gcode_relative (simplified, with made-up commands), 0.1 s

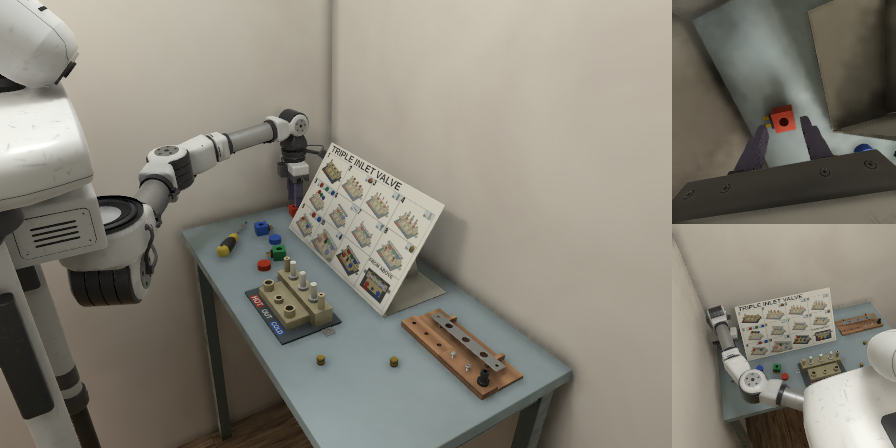R 767 400 50, -1 0 -100, -10 -99 0, 45. Base. Camera 208 -750 646, 46 75 -47, 86 -51 1

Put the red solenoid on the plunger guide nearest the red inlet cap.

G91 G1 X-0.2 Y0.0 Z-3.9
